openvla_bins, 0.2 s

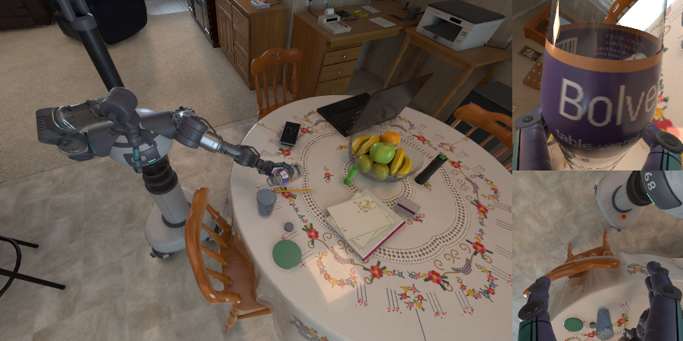R -311 -41 659, -2 62 78, 7 -78 62, 83, tips 0 -50 96, 8 49 97, -8 49 97. L 109 23 826, 89 44 -14, -34 82 46, 49, tips 0 30 95, 8 -29 97, -8 -31 97. Camera 764, 2 -62 -78

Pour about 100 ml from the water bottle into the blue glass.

128 128 128 128 128 128 255 128 128 128 128 128 128 128 128 128 128 127 128 131 130 126 106 128 128 128 128 128 128 128 128 128
